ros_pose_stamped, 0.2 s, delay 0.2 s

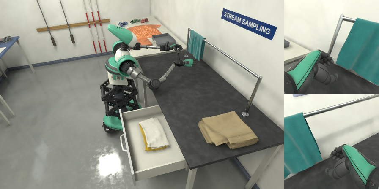R 777 -147 933, 70 56 -45, 70 -66 27, 38, tips 15 20 124, 21 73 125, 4 73 125, -12 74 122, -27 75 109. L 776 160 933, 72 -53 -45, -68 -68 -29, 38, tips 15 -20 124, 21 -73 125, 4 -74 125, -12 -74 122, -28 -76 109. Base. Camera -71 -1628 1830, 15 77 -62, 97 -24 -7
right_pose: {position: {x: 0.7767, y: -0.1466, z: 0.9327}, orientation: {x: -0.751, y: -0.400, z: -0.517, w: 0.096}}
right_gripper: {position: 0.0381}
right_thumb: {thumb_x: 0.0150, thumb_y: 0.0200, thumb_z: 0.1240}
right_index: {index_x: 0.0208, index_y: 0.0732, index_z: 0.1253}
right_middle: {middle_x: 0.0038, middle_y: 0.0731, middle_z: 0.1251}
right_ring: {ring_x: -0.0125, ring_y: 0.0740, ring_z: 0.1216}
right_little: {little_x: -0.0275, little_y: 0.0755, little_z: 0.1091}
left_pose: {position: {x: 0.7764, y: 0.1605, z: 0.9327}, orientation: {x: 0.754, y: -0.394, z: 0.520, w: 0.079}}
left_gripper: {position: 0.0381}
left_thumb: {thumb_x: 0.0151, thumb_y: -0.0201, thumb_z: 0.1242}
left_index: {index_x: 0.0210, index_y: -0.0728, index_z: 0.1250}
left_middle: {middle_x: 0.0037, middle_y: -0.0736, middle_z: 0.1251}
left_ring: {ring_x: -0.0124, ring_y: -0.0738, ring_z: 0.1215}
left_little: {little_x: -0.0278, little_y: -0.0756, little_z: 0.1090}
base: {forward: 0.0000, left: 0.0000, turn_left: 0.000}

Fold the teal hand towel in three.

right_pose: {position: {x: 0.8038, y: -0.1282, z: 0.9251}, orientation: {x: -0.749, y: -0.403, z: -0.516, w: 0.099}}
right_gripper: {position: 0.0383}
right_thumb: {thumb_x: 0.0152, thumb_y: 0.0203, thumb_z: 0.1242}
right_index: {index_x: 0.0207, index_y: 0.0731, index_z: 0.1247}
right_ring: {ring_x: -0.0125, ring_y: 0.0741, ring_z: 0.1216}
right_little: {little_x: -0.0274, little_y: 0.0756, little_z: 0.1091}
left_pose: {position: {x: 0.7997, y: 0.1656, z: 0.9293}, orientation: {x: 0.761, y: -0.360, z: 0.538, w: 0.040}}
left_gripper: {position: 0.0377}
left_thumb: {thumb_x: 0.0152, thumb_y: -0.0199, thumb_z: 0.1243}
left_index: {index_x: 0.0208, index_y: -0.0735, index_z: 0.1252}
left_ring: {ring_x: -0.0123, ring_y: -0.0732, ring_z: 0.1211}
left_little: {little_x: -0.0278, little_y: -0.0758, little_z: 0.1090}
base: {forward: 0.0000, left: -0.0001, turn_left: 0.000}
